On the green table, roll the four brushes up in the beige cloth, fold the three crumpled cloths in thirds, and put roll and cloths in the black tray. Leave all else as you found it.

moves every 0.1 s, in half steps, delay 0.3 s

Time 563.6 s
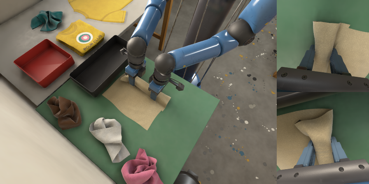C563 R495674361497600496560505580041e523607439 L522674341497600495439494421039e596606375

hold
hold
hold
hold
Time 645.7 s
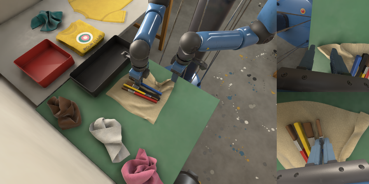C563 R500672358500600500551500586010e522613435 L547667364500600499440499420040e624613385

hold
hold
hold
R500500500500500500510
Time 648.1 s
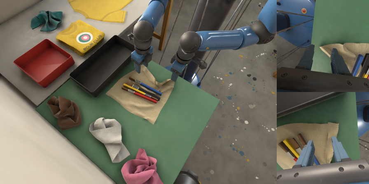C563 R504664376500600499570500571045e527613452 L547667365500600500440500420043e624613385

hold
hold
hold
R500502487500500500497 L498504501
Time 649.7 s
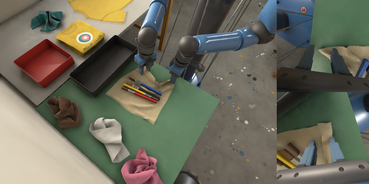C563 R507673375500600500582500557034e527613453 L547674365500600500441500419043e624613385

hold
hold
hold
hold
R503500501500500500497 L499500498500500500497
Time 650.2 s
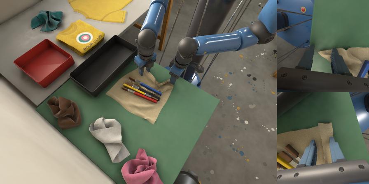C563 R507675375500600500582500557034e527613453 L547675365500600500441500419043e624613385

R504500503 L498500496
R505500504 L496500497
R505500504 L496500497
R505500504500500500497 L498498496500500500497
R504500503 L497498495
R504498503500500500497 L497500495500500500497
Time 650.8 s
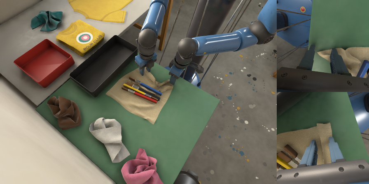C563 R508675376500600500582500557031e527613453 L546675365500600500441500419040e624613385

R504498503 L498500496
R505500504500500500497 L498500496500500500497
R506500503 L496500497
R505500502500500500497 L496500497500500500497
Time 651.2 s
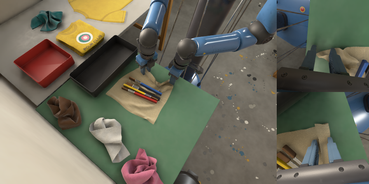C563 R509674377500600500582500557026e527613454 L546675363500600500441500419034e623613385

R504500503 L498500496
R501500502500500500497 L499500498500500500497
hold
R500498500500500500497 L500498500500500500497
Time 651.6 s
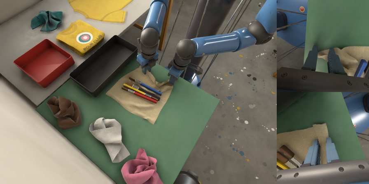C563 R510675377500600500582500557020e527613455 L545675363500600500441500419028e622613385

hold
R500500500500500500497 L500500500500500500497
hold
R500500500500500500497 L500500500500500500497
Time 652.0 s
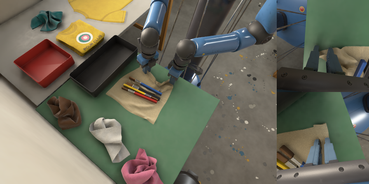C563 R510674377500600500582500557014e527613455 L545675363500600500441500419022e622613385

hold
R500500500500500500497 L500500500500500500497
hold
L500500500500500500497
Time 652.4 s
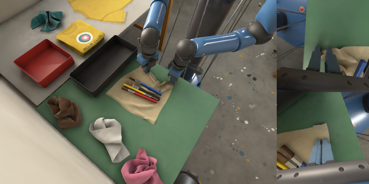C563 R510675377500600500582500557006e527613455 L545675363500600500441500419016e622613385

hold
L500500500500500500497
R500502500500500500507
L500500500500500500497
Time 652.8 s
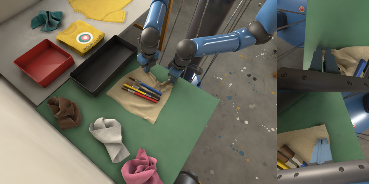C563 R510674377500600500582500557002e527613455 L545675363500600500441500419011e622613385

hold
L500502500
hold
hold
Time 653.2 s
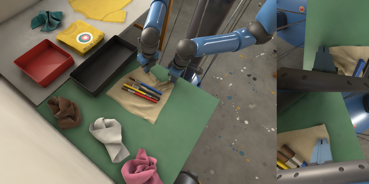C563 R510674377499600500582500557002e527613455 L545675363499600500441500419002e622613385

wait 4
R501500502 L502500499
R500496504500496500500 L502496499
R501494506500494500500 L502492499
R500492509500494500500 L504492500
R499492507 L504492500
R501492506500496500500 L504492500
R502492508502494499500 L504492498
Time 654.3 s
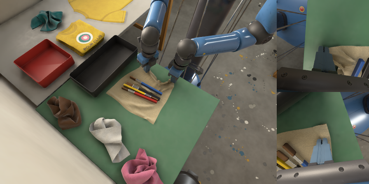C563 R510673378499600500581500559002e528613456 L545674362500600500441500419002e622613385

R500490509502492499500 L504492498
R499490507500492500500 L504492500
R501492506500494500500 L504494500
R500494509500494500500 L504496500
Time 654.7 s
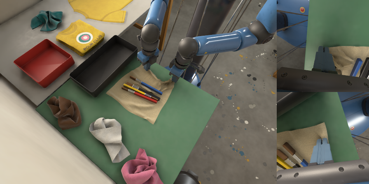C563 R510671380500600501579500562002e528613457 L546672362500600500441500419002e623613385

R501498511498494501500 L506498499
R502500512498494501500 L506498499498500501500
R501500511500492500500 L506500499
R501500511498492501500 L507500501498500501500
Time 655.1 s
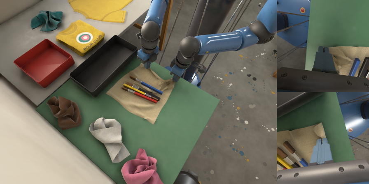C563 R510670381500600501575500566002e528613459 L547671362500600500441500419002e624613385

R503502510498494501500 L507500501498500501500
R503502510498496501500 L506500499498500501500
R501502511496496502500 L506500499496500502500
R501502511496494502500 L506500499
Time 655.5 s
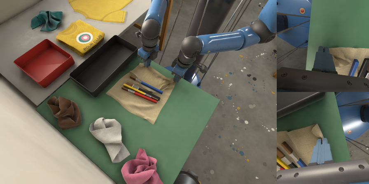C563 R511670384499600500571501570002e529612462 L549671362499600499441499419002e626613386

R503502510499494503500 L507502501496500502500
R503502510499496503500 L507502501
R503502510496496502500 L507502501498500501500
R501502511496494502500 L506502499496500502500
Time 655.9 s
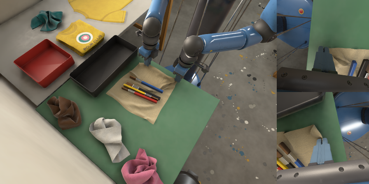C563 R511670386498600497569503573002e530611466 L550671362498600497441497419002e628612387

R501502511496494502500 L506502499496500502500
R503502510496496502500 L507500501496500502500
R503502510496496502500 L507500501496500502500
R503502510497496504500 L505502502497500504500
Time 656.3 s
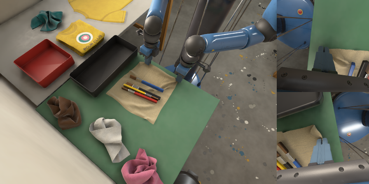C563 R512671388497600496566506575002e530610469 L552671362497600495441494419002e630612387

R503502510497496504500 L504502500497500504500
R503504510496496502500 L507500501496502502500
R501504511496496502500 L507500501496502502500
R501502511497496504500 L506502499496500502500
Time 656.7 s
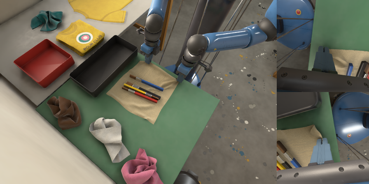C563 R512671390495600493563509577002e531609473 L553672362495600493441491419002e633611388

R503502510497496504500 L506502499496500502500
R502502508496496502500 L507502501496500502500
R501502506
hold
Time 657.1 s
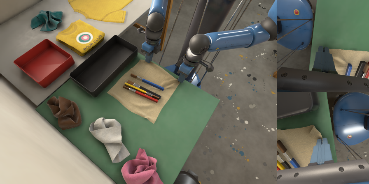C563 R513672393493599491560512579002e531608477 L554672362493599490441488420002e635610388

R501500502 L502500499
hold
hold
hold
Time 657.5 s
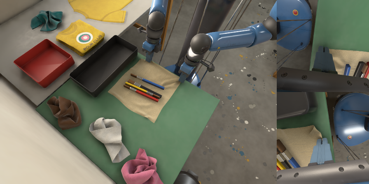C563 R513673394492599489559514580002e531607479 L555672362492599489441486420002e637610388

R500500500500500500510 L500500500498500501506
R500502500500500500513 L500502500500500500513
hold
R498502501501500502520 L500502500500500500517
hold
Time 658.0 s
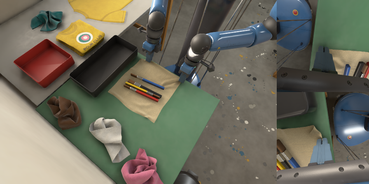C563 R513673394493599489559513580002e531607479 L555672362492599489441486420002e637610388

hold
hold
R500498500500500500508 L500500500500500500508
hold
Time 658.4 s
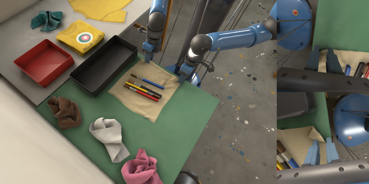C563 R513673394492599489559514580022e531607479 L555673362492599489441486420022e637610388

R500496500500500500509 L500496500500500500510
R503478501 L501476502
R502460499500498500511 L501458502500500500510
R495462491502498499500 L494464497502498499500
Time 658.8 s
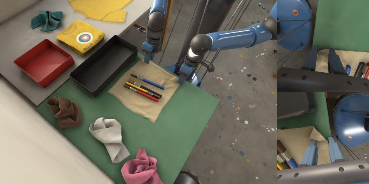C563 R513673394492599489559514580030e531607479 L555673362492599489441486420030e637610388

R489476479503498496511 L481476490503498496511
R479486461508498493500 L461484478506498494500
R468490445512496493510 L444490469511496492511
R462490430514494492500 L432492462513494491500
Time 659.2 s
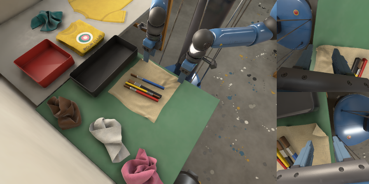C563 R513666393492599489558513580050e531607478 L555666362492599489442487420050e637610388

R459492424513494491509 L428492460515494490509
R458494427515494490500 L431494460515494490500
R461498432515494490509 L436496462513492491508
R465502435515494490500 L442502465515492490500
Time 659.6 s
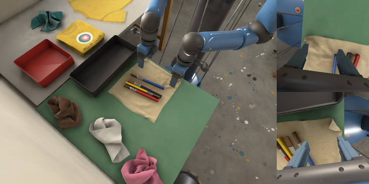C563 R506664380499600498556502583078e528613454 L542664355499600498444497417079e614614382

R466508441515492490505 L448510467516492487505
R470512448512492489500 L455512472514494488500
R475514459510494490500 L465512478511496492500
R486508478 L482506487
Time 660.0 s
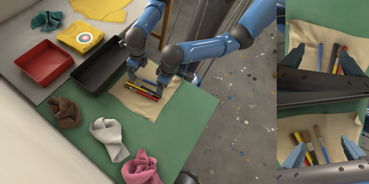C563 R498664367506599509552490585089e522613436 L529663347506600508448510415089e598612376

R497500495502500499500 L496500497500498500500
hold
hold
L500500500
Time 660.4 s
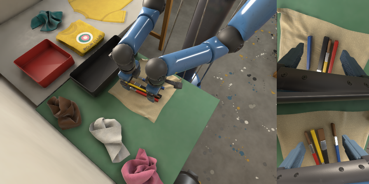C563 R492666357512598517547479586094e516610422 L521666342512598517452521415094e586609369

hold
R500508500 L499508498
R500518500 L500520500
R501524502 L501524502
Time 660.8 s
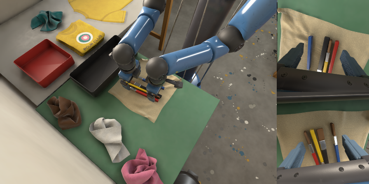C563 R493666358512598517547479586094e516610422 L522666343512598516453520414094e586609369

R501522502498500501500 L501522502
R506518506496500505500 L504518507495500503500
R509512513489500508500 L509512513490500507500
R511506517483500511500 L509508513487502509500
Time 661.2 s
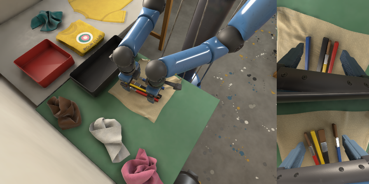C563 R493669358512598517547479586094e516610422 L522669343512598516453520414094e586609369

R509506513483502511500 L507506510483504511500
R507508508485506510500 L503508505486504512500
R504508503487506509500 L501508502488504511500
R500506500492504507500 L500506500492504507500
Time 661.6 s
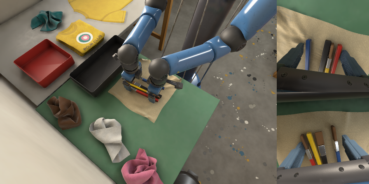C563 R494673360507599510548488587094e519612429 L523673344508599510452513413094e591611372

L500502500496502502500
L499500498
hold
hold
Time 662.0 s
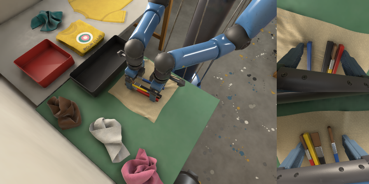C563 R495674361500600500552500586094e522613436 L524674345501600501448501414094e597612375

hold
hold
R501500502
hold
hold
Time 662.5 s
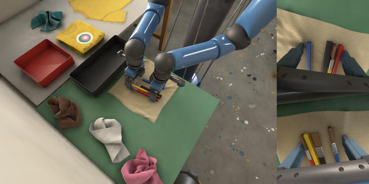C563 R495674361500600500552500586094e522613436 L523674345501600500448501414094e597612375

hold
R503498501500502500497 L500500500500502500497
R503498501500504500500 L499500498500504500500
R500500500 L498500496500504500500
R498500501500504500500 L498500496
R500500500500504500497 L498500496500504500497
R501500502500504500500
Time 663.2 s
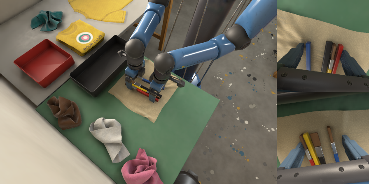C563 R496674361500600500553500585094e522613437 L523674345501600500447501415092e597612375

R501500502500504500497 L499498498500504500497
L499498498
R500500500500502500497 L498500496500504500497
R500500500500504500500 L498500496
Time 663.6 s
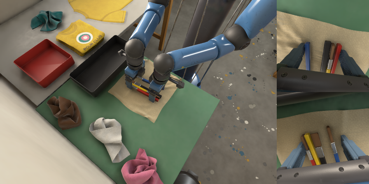C563 R495674362500600500556500583085e522613437 L523674344501600500444501417085e596612375

R501498502500504500497 L498500496500502500497
R501498502500504500500 L499500498500504500500
R500500500500502500497 L500500500500502500497
R500500500
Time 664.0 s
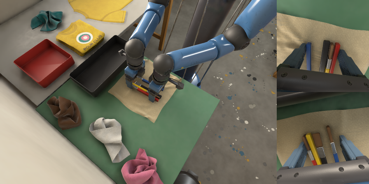C563 R495674362500600500558500582079e522613437 L522674343501600500442501418079e595612375

R500500500500500500497 L500500500500500500497
hold
R500500500500500500497 L499498498500500500497
hold
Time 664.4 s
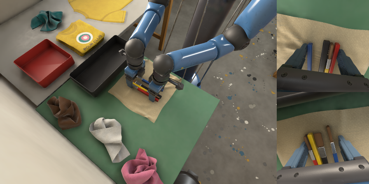C563 R496674362500600500559500581073e522613437 L522674343501600500442501419073e595612375

R500498500500500500497 L500500500500500500497
hold
R500500500498500501497 L500500500500500500497
hold
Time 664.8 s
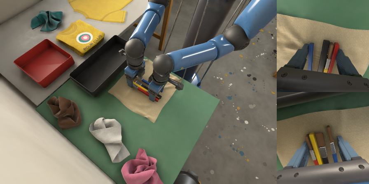C563 R496674362500600500559500581067e522613437 L522674343501600500441501419067e595612374

R501500502500500500497 L500498500498500501497
hold
R500498500500500500497 L501500502500500500497
hold
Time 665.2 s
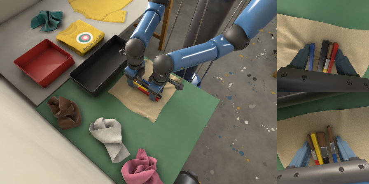C563 R495674362500600500559501581061e522613437 L522674343501600500442501419061e595612374

R500500500500500500497 L500500500500500500497
hold
R500500500500500500497 L500500500500500500497
hold
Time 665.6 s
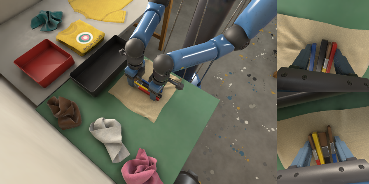C563 R495674362500600500559500581055e522613437 L522674343501600500442500419055e595612375

R500498500500500500497 L500498500500500500497
L499498498
R500500500500500500497
hold
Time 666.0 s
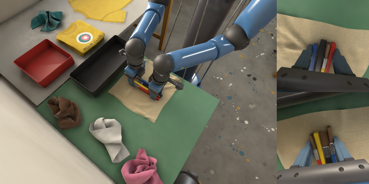C563 R495674362500600500559500581050e522613437 L522674343501600500442500419049e595612375

L500500500500500500497
hold
hold
hold
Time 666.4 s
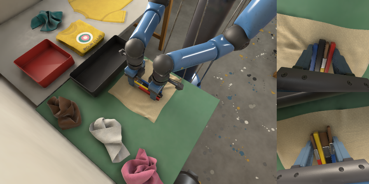C563 R495674362500600500559500581050e522613437 L522674343501600500442500419048e595612374

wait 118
R501500502500500500510 L500500500500500500510
hold
hold
hold
hold
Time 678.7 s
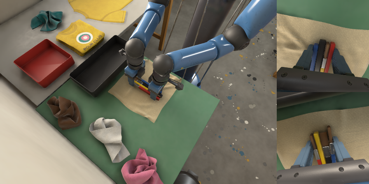C563 R496674362500600500559500581050e522613437 L522674343501600500441500419048e595612374

hold
L500498500
hold
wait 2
R500492500 L500494500
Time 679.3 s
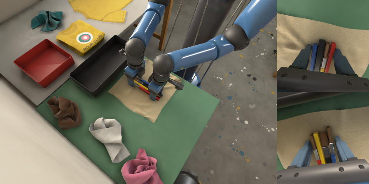C563 R496674362500600500559500581060e522613437 L522674343501600500442500419058e595612374

R500470500 L500470500
R498454496500500500497 L498452496500500500497
R491464487 L492462486
R478480473502500499500 L482480471502502499500
R463490454 L467490447
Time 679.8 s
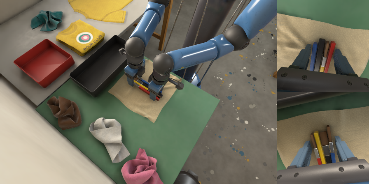C563 R495670362500600500559500581060e522613437 L522670343500600500442500419058e595612374

R451496440504500498497 L456496431502500499497
R447498436 L453498430
R451500440502500499497 L457500434500500500497
R459508450 L465508444
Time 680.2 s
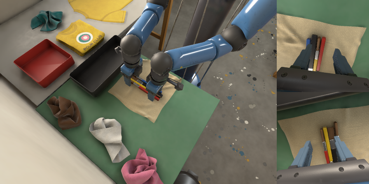C563 R490666354500600501559499581054e517611426 L517666334501600501441501419052e586609368

R463516457498500501497 L471516454500500500496
R467522465 L476522465
R477522474 L482522476
R488512486 L492512486
